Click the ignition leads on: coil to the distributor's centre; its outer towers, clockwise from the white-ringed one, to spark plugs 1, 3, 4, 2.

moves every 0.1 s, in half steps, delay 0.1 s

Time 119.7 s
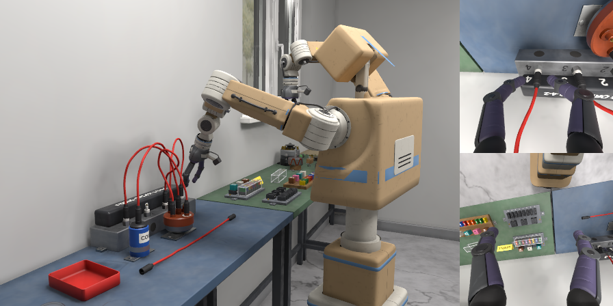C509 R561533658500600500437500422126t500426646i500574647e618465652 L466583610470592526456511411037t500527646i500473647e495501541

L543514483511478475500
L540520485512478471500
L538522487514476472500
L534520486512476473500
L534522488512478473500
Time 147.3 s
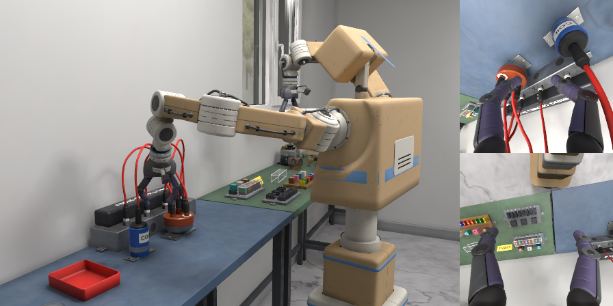C509 R560533657500600500437500422126t500426646i500574647e618465652 L448582540488593534408502461050t500534646i500467646e495515482

L534492444
L534484456
L528478471
L518484486
L508494497
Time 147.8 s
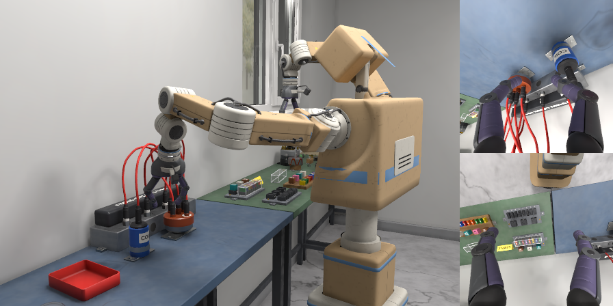C509 R560533657500600500437500422126t500426646i500574647e618465652 L456579528488593534408502461050t500534646i500467646e502520470

hold
L502496500
hold
hold
hold
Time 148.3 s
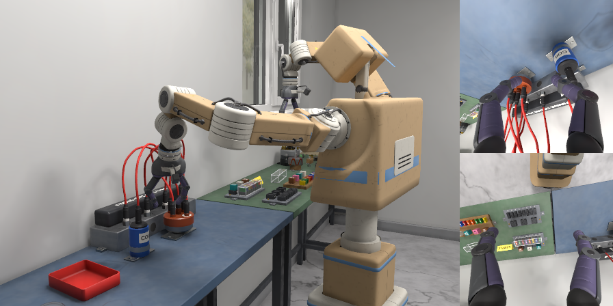C509 R560533657500600500437500422126t500426646i500574647e618466652 L456579528488593534408502461050t500534646i500467646e502520470

hold
hold
hold
hold
hold
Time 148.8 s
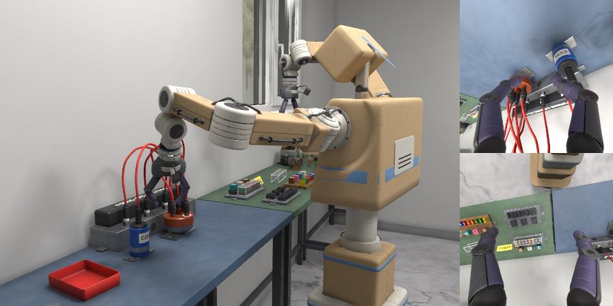C509 R560533658500600500437500422126t500426646i500574647e618465652 L456579528488593534408502461050t500534646i500467646e502520470

done
